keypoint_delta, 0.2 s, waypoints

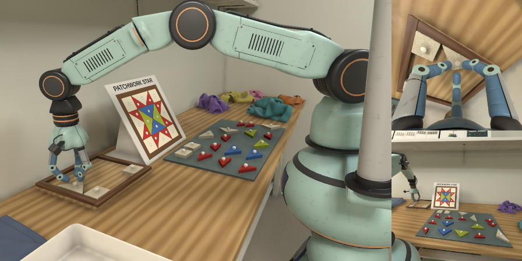R -329 362 666, 0 100 0, -90 -1 43, 22, tips 0 -20 146, 18 10 145, -15 8 146. Base. Camera 419, 0 33 95, 100 -1 0

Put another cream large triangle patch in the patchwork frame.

R518482510498500502506500498t500499501i501501501m500500501
